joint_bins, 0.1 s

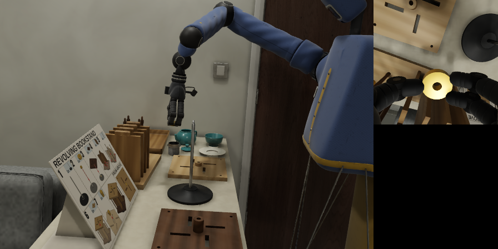R joints 117 19 -112 108 -67 14 68, 730 27 238, 11 5 -99, -36 93 0, 32, tips 0 -28 158, 15 29 159, -15 26 160. Torso joints 653. Base. Camera 460 1403 581, 14 -96 -24, -99 -16 4

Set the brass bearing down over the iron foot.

130 123 134 129 125 132 135 30 128 128 128 128 128 128 128 128 128 128 128 128 128
